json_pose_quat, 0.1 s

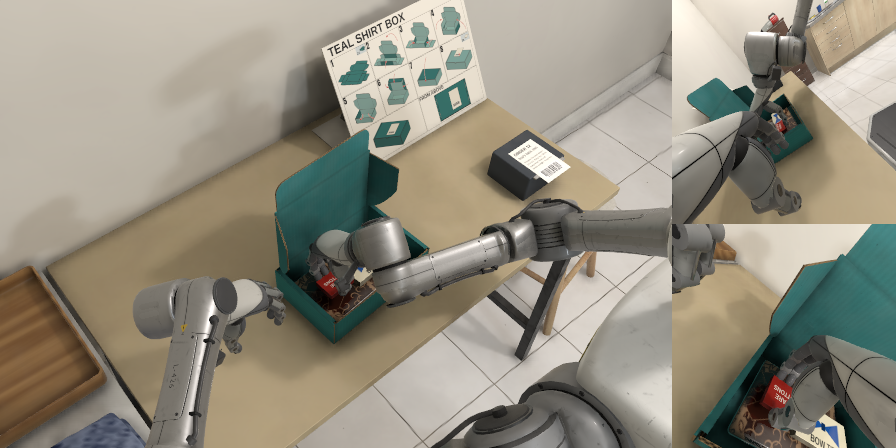R 604 73 65, 0 0 -100, 100 6 0, 41, tips 13 19 134, 25 75 135, 7 76 135, -11 74 131. L 560 269 138, 1 -10 -99, -10 99 -10, 65, tips 12 -10 134, 25 -92 136, 6 -92 135, -12 -93 131. Base. Camera 12 555 1148, 49 -41 -77, -63 -77 1
{"right": {"position": [0.604, 0.073, 0.065], "rotation": [0.000, 0.685, 0.729, -0.001], "gripper": 0.041, "thumb": [0.013, 0.019, 0.134], "index": [0.025, 0.075, 0.135], "middle": [0.007, 0.076, 0.135], "ring": [-0.011, 0.074, 0.131]}, "left": {"position": [0.560, 0.269, 0.138], "rotation": [0.001, -0.049, 0.997, -0.052], "gripper": 0.065, "thumb": [0.012, -0.010, 0.134], "index": [0.025, -0.092, 0.136], "middle": [0.006, -0.092, 0.135], "ring": [-0.012, -0.093, 0.131]}, "base": [0.000, 0.000, 0.000]}

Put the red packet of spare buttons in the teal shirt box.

{"right": {"position": [0.605, 0.073, 0.043], "rotation": [0.000, 0.685, 0.729, 0.000], "gripper": 0.026, "thumb": [0.012, 0.029, 0.132], "index": [0.025, 0.070, 0.134], "middle": [0.007, 0.073, 0.134], "ring": [-0.011, 0.072, 0.131]}, "left": {"index": [0.026, -0.092, 0.135]}}
